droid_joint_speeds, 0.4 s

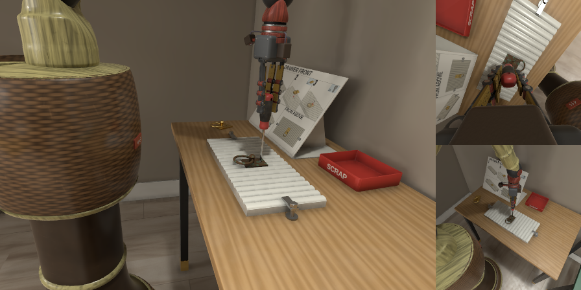R joints -8 29 10 113 0 29 52, 545 70 180, 0 0 -100, -70 -72 0, 31. Torso joints 363. Base. Camera 430 -694 358, -2 93 -37, 100 3 4

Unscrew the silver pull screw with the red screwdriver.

[0.01, -0.01, 0.04, -0.04, 0.01, 0.03, -2.06, 1.00, 0.000, 0.000, 0.000, 0.000]
